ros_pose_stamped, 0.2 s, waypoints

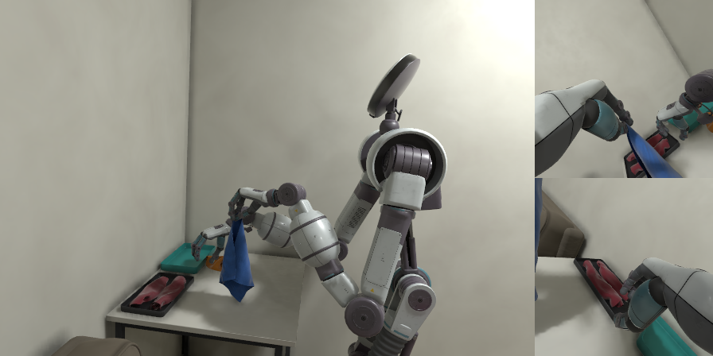R 747 -35 125, 26 17 -95, 80 52 32, 44, tips 21 26 153, 30 90 155, 6 91 155. L 584 100 359, 56 -14 -82, -79 20 -58, 0, tips 20 -54 152, 35 -61 155, 5 -59 154. Base. Camera 266 1400 704, 16 -98 -14, -98 -17 6
right_pose: {position: {x: 0.7468, y: -0.0347, z: 0.1245}, orientation: {x: 0.471, y: 0.868, z: 0.141, w: 0.075}}
right_gripper: {position: 0.0443}
right_thumb: {thumb_x: 0.0212, thumb_y: 0.0256, thumb_z: 0.1531}
right_index: {index_x: 0.0299, index_y: 0.0901, index_z: 0.1547}
right_middle: {middle_x: 0.0059, middle_y: 0.0907, middle_z: 0.1550}
left_pose: {position: {x: 0.5842, y: 0.1000, z: 0.3593}, orientation: {x: -0.587, y: 0.751, z: -0.237, w: 0.187}}
left_gripper: {position: 0.0000}
left_thumb: {thumb_x: 0.0198, thumb_y: -0.0539, thumb_z: 0.1521}
left_index: {index_x: 0.0346, index_y: -0.0615, index_z: 0.1546}
left_middle: {middle_x: 0.0053, middle_y: -0.0590, middle_z: 0.1539}
base: {forward: 0.0000, left: 0.0000, turn_left: 0.000}

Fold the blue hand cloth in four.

right_pose: {position: {x: 0.7462, y: -0.0343, z: 0.1243}, orientation: {x: 0.472, y: 0.867, z: 0.138, w: 0.080}}
right_gripper: {position: 0.0433}
right_thumb: {thumb_x: 0.0213, thumb_y: 0.0262, thumb_z: 0.1531}
right_index: {index_x: 0.0298, index_y: 0.0885, index_z: 0.1547}
right_middle: {middle_x: 0.0059, middle_y: 0.0898, middle_z: 0.1549}
left_pose: {position: {x: 0.5849, y: 0.0998, z: 0.3587}, orientation: {x: -0.587, y: 0.751, z: -0.237, w: 0.187}}
left_thumb: {thumb_x: 0.0240, thumb_y: -0.0738, thumb_z: 0.1433}
left_index: {index_x: 0.0290, index_y: -0.0450, index_z: 0.1476}
left_middle: {middle_x: 0.0061, middle_y: -0.0530, middle_z: 0.1499}
base: {forward: -0.0003, left: 0.0004, turn_left: 0.000}
